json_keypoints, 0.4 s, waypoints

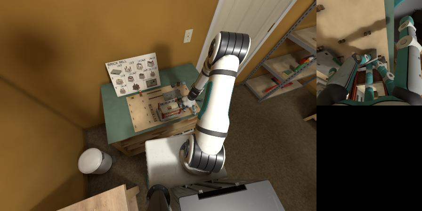R 464 -112 49, 1 18 -98, -49 86 15, 2, tips 0 -8 146, 100 -33 140, 6 8 148, -6 8 147, -101 -33 139. Base. Camera 9 175 920, 50 -8 -86, -16 -99 0
{"arm": {"points": [463.4, -133.1, 167.1, 469.6, -121.7, 47.3, 458.6, -102.4, 50.7], "thumb": [0.0, -7.7, 146.3], "index": [100.1, -32.6, 139.6], "middle": [6.4, 7.6, 147.7], "ring": [-6.1, 8.0, 147.0], "little": [-101.5, -32.8, 138.8]}, "base": [0.0, 0.0, 0.000]}

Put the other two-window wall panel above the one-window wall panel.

{"arm": {"points": [463.3, -132.7, 186.6, 468.9, -120.2, 66.9, 459.2, -103.0, 69.9], "thumb": [0.0, -0.1, 141.9], "index": [92.9, -30.3, 143.6], "middle": [0.1, -0.4, 141.6], "ring": [-0.7, 1.2, 142.2], "little": [-97.5, -31.8, 141.1]}, "base": [0.0, 0.1, 0.000]}
